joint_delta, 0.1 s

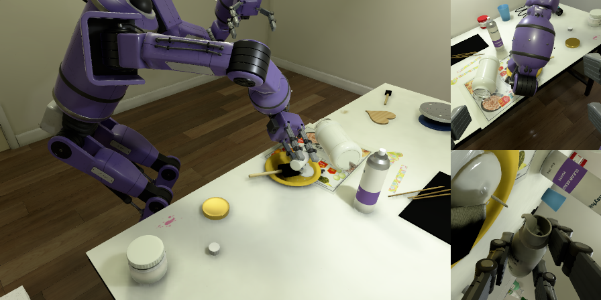R joints 122 47 -118 97 54 -116 -138, 639 -291 820, 29 -92 -25, 43 -11 90, 32. L joints 64 60 17 127 -74 85 -7, 497 104 1086, 23 -82 -52, -96 -29 2, 128. Torso joints 309. Camera 458 -1057 1383, -5 82 -57, 100 6 0

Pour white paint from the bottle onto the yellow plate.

R500500500500500500500498
